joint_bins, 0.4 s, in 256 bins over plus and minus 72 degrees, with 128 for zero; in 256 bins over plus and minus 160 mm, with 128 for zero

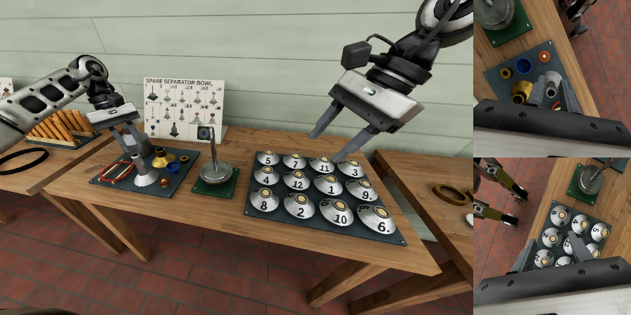R joints 129 39 -114 100 -45 72 -75, 417 -93 266, -4 37 -93, 81 56 19, 57. L joints 76 66 -60 74 -83 111 -116, 439 426 163, -13 -26 -96, -81 59 -5, 26. Torso joints 420. Camera 123 20 444, 75 18 -63, 23 -97 0

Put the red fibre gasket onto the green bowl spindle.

123 138 121 130 126 113 143 133 129 129 129 113 131 129 142 61 128
